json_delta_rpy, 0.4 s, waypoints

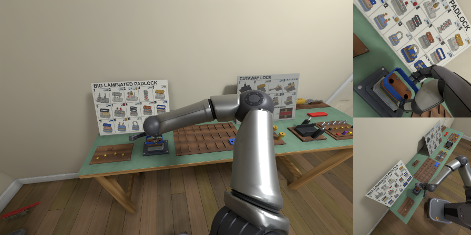R 507 -166 83, 0 0 -100, 90 -43 0, 42, tips 13 13 104, 20 67 105, 5 67 105, -8 36 47. Base. Head -32 40. Camera 123 -47 543, 65 -41 -64, -53 -85 0

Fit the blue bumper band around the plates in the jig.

{"arm": {"position": {"x": -0.1, "y": 0.3, "z": -12.0}, "grip": 0.33, "thumb": {"thumb_x": 1.8, "thumb_y": 20.2, "thumb_z": -4.1}, "index": {"index_x": -1.1, "index_y": -12.0, "index_z": -2.3}, "middle": {"middle_x": -0.3, "middle_y": -9.1, "middle_z": -2.0}, "ring": {"ring_x": 0.0, "ring_y": -0.4, "ring_z": 0.3}}, "base": {"forward": -0.1, "left": -0.1, "turn_left": 0.0}, "head": {"pan": 0.2, "tilt": 0.0}}
